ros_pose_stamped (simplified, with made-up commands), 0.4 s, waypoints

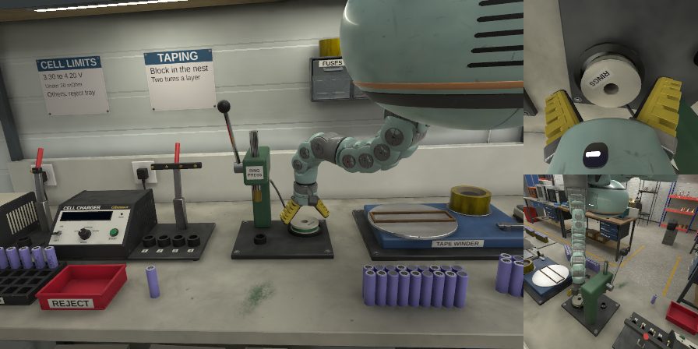R 453 269 972, 8 4 -100, -47 88 0, 87. Camera -505 167 1410, 93 22 -29, 21 -98 -5
pose: {position: {x: 0.4530, y: 0.2691, z: 0.9716}, orientation: {x: -0.245, y: 0.969, z: 0.011, w: 0.046}}
gripper: {position: 0.0868}

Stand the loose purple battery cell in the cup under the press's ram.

pose: {position: {x: 0.4530, y: 0.2683, z: 0.9947}, orientation: {x: -0.244, y: 0.969, z: 0.010, w: 0.044}}
gripper: {position: 0.0872}
